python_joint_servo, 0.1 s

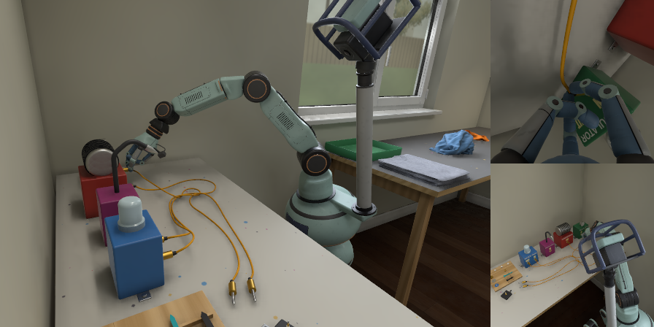R joints 29 24 79 38 36 -51, 649 -268 852, 60 -2 -80, 80 -2 60, 15, tips 0 28 103, 10 -2 140, -8 -2 140. Torso joints 49. Base. Camera 833 855 1243, -50 -81 -32, -86 51 4
arm.servo_j([0.514, 0.424, 1.379, 0.664, 0.628, -0.885])
arm.gripper.move(0.015)
arm.move_thumb(0.000, 0.028, 0.103)
arm.move_index(0.010, -0.002, 0.140)
arm.move_middle(-0.008, -0.002, 0.140)
torso.move(0.049)
base.move(0.000, 0.000, 0.000)

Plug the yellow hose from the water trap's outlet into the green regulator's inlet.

arm.servo_j([0.499, 0.466, 1.304, 0.627, 0.644, -0.835])
arm.gripper.move(0.020)
arm.move_index(-0.012, -0.002, 0.128)
arm.move_middle(0.013, -0.003, 0.127)
